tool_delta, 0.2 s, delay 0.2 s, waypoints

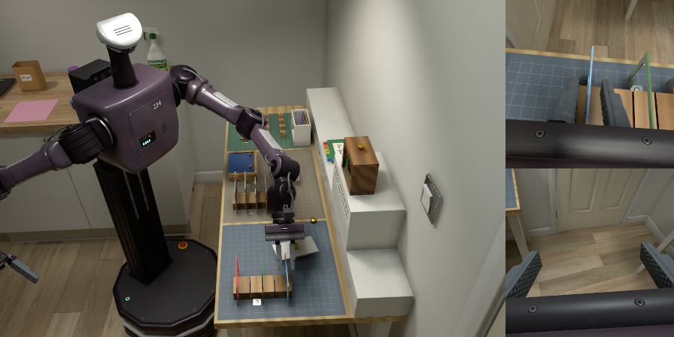R -587 800 596, 81 47 -36, -28 -25 -93, 110. L 48 975 792, 2 67 -74, -100 0 -3, 24. Base. Camera 1879, -3 61 79, 100 5 0

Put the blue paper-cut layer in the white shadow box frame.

R499500500500500500500 L499499502499500501479 B500500500
